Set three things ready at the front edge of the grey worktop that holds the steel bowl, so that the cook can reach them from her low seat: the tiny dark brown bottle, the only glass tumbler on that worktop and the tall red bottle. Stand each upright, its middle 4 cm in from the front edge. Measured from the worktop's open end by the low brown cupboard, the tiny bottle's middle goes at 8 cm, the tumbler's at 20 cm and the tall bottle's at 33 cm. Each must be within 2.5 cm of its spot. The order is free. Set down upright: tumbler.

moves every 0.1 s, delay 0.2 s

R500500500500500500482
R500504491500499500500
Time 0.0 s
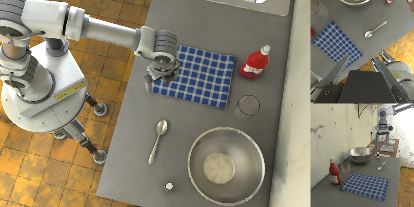C574 R508733337500600500414500448080e425651347

R501509478499498500500
R502516462499497499500
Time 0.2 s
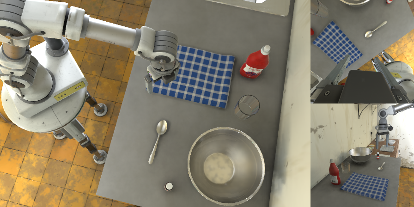C574 R508733337500600500414500448070e425651347

R502520452498495498500
R502521446497493498500
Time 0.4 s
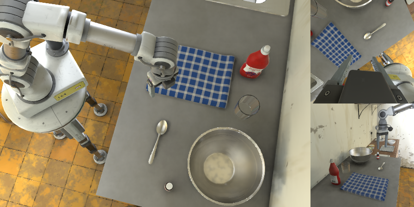C574 R508735332500600499415500447062e426651346

R502522444497492498500
R503522444497493498500
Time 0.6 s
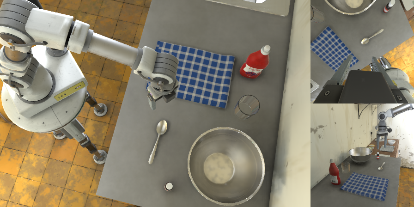C574 R509739322502600498417500444062e428652344

R503522445497493498500
R503522445497492497500
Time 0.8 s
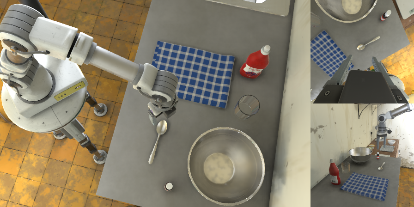C574 R509744311503600497421500439062e430653340

R504522445497492497500
R503522445497492497500
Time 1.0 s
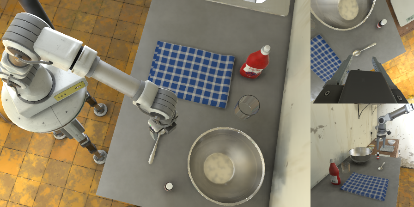C574 R510748300504600495424500435062e432655336

R504523445497492497500
R504525446497492497500
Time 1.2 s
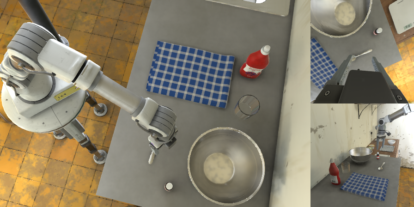C574 R511752289507600493427500431062e435658331

R504526447496491496500
R504529456497492497500
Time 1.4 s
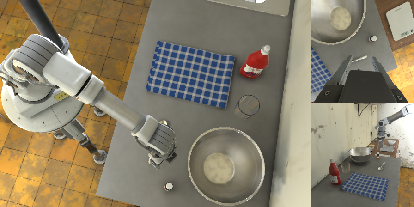C574 R511757278509599492431501427062e437661326

R504530466498494497500
R504523481
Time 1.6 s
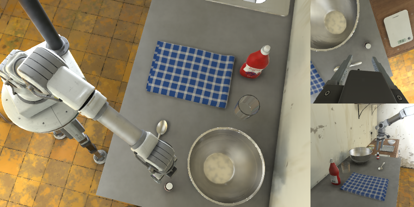C574 R512762268512599491436500423062e440665320

R502511492499499499500
R501502499
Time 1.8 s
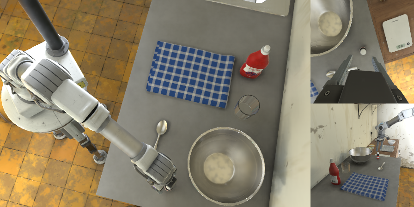C574 R513768262513599490439501421062e442669315

hold
hold
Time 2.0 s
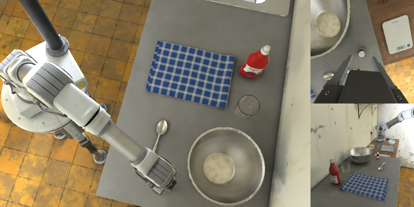C574 R513770261514599490439500421062e442670313

R502515500
R504531500
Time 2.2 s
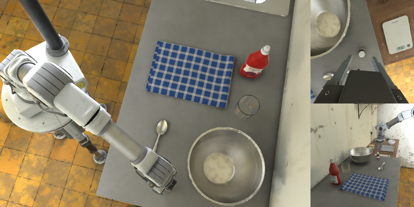C574 R513770261514599490439500421062e442670313

R505543499
R505542497
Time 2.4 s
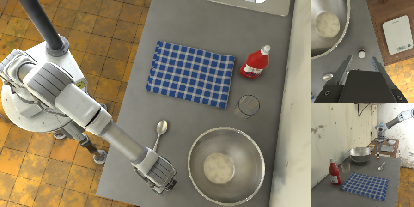C574 R514773261514598490439500421062e443671313

R504535497
R504526497
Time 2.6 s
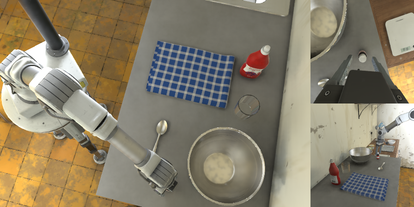C574 R515782261514599490439500421062e446674311

R502513498
hold
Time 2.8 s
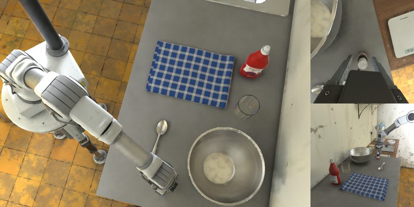C574 R516788260514599490439500421062e449678309

R500501500
R500500501500500500460
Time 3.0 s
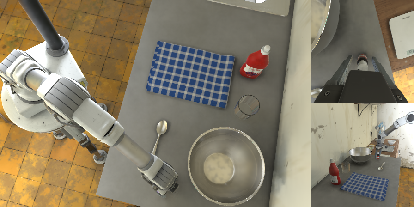C574 R516791260514599490439500421062e450680308

R500500500500500500460
R500500500500500500460
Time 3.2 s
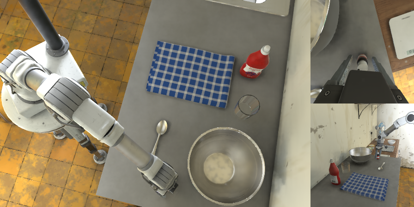C574 R516791260514598490439500421062e450680308

R500500500500500500470
hold
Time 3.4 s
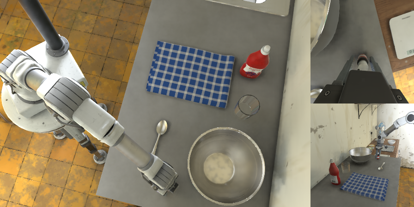C574 R516791260514599490439500421039e450680308

hold
R500499500
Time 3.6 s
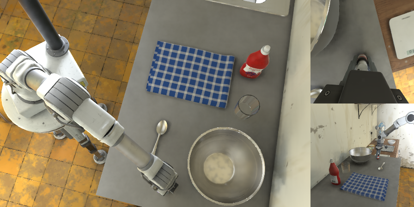C574 R516791260514598490439500421028e450680308

R500491500
R499481501
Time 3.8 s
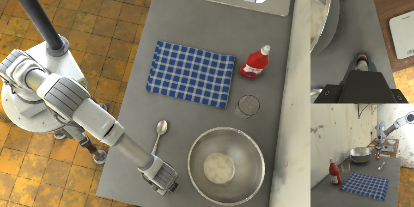C574 R516791260514599490439500421028e450680308

R496472503
R494471504
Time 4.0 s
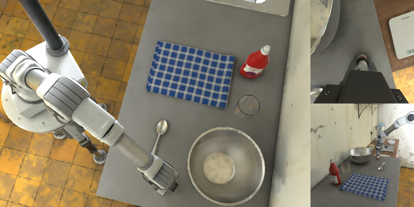C574 R516789260514599490439500421028e450680309

R495480503
hold
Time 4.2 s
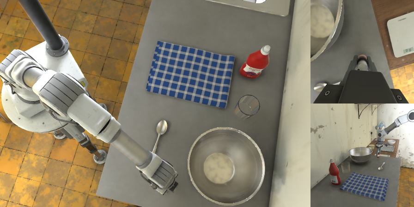C574 R515783261514598490439500421028e448677310

hold
R500500500
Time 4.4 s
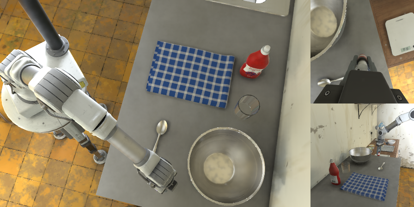C574 R514779261514598490439500421028e446674311

hold
R493499501
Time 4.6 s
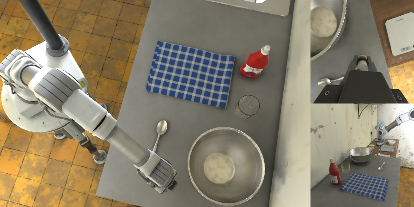C574 R514780261514599490439500421028e446674311

R481498503500501500500
R467497505500503500500
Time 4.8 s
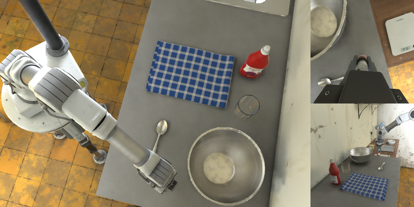C574 R514779261514599490439500421028e446674311

R456497507500505500500
R450498508500505500500
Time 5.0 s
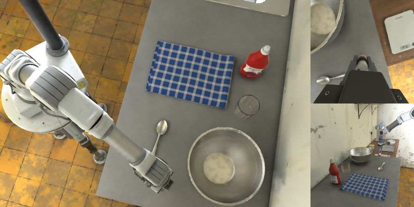C574 R510779262514598490438500421028e444672312

R447500509500506500500
R447503509500506501500
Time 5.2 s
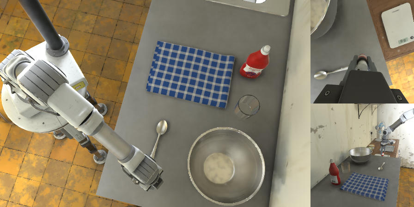C574 R500779264514598489436500424028e439668314

R446508509500507501500
R450513508500506501500
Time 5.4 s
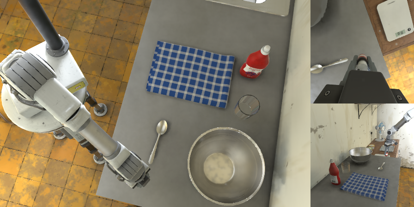C574 R490779265513598488433500426028e433663316

R455518507501506500500
R464520505501505500500
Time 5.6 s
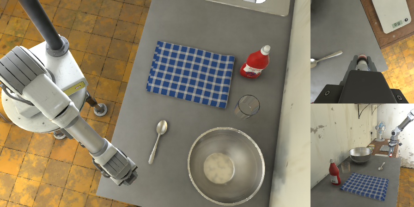C574 R480781267513598487429500429028e429659318

R474518504500504500500
R484516503
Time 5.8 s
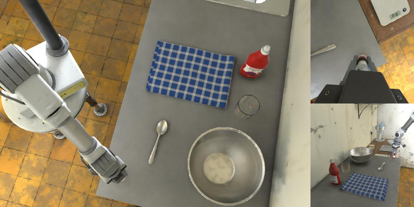C574 R471784268512598487427500432028e425658318

R493513502
R499509500
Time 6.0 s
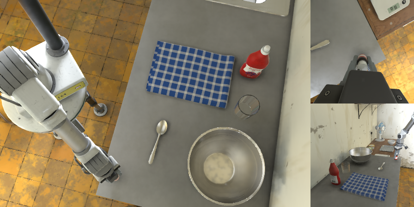C574 R466788269512598487425500434028e424658317

hold
R500501500
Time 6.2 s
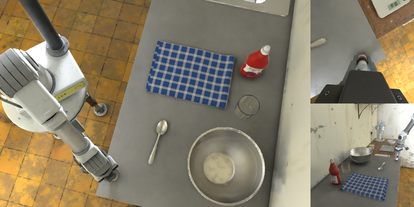C574 R465790269512598487425500434028e425658316

hold
hold
